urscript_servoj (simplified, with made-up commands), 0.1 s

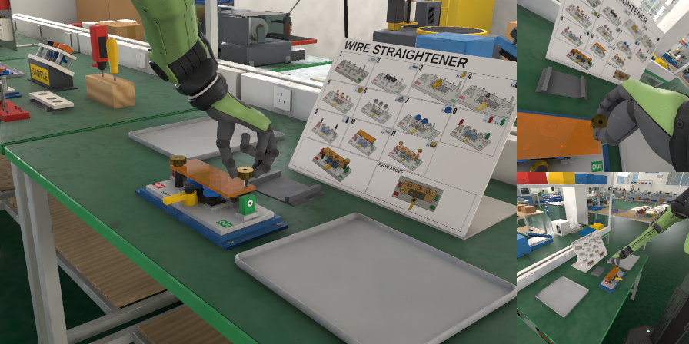R joints -40 50 98 -57 104, 225 -516 94, 0 0 -100, 33 -94 0, 22, tips 15 28 124, 24 65 125, 7 64 124, -10 43 56. Torso joints 911. Base. Camera -655 -609 423, 93 8 -35, 8 -100 1
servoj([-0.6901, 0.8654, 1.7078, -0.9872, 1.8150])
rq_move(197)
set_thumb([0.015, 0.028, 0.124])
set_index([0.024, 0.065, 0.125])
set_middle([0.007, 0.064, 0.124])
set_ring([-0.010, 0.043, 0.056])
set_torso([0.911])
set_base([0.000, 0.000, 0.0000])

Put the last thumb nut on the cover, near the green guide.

servoj([-0.7164, 0.8920, 1.7245, -0.9666, 1.8201])
rq_move(236)
set_thumb([0.017, 0.040, 0.121])
set_index([0.022, 0.055, 0.122])
set_middle([0.007, 0.061, 0.123])
set_ring([-0.011, 0.042, 0.056])
set_base([0.000, 0.000, -0.0001])
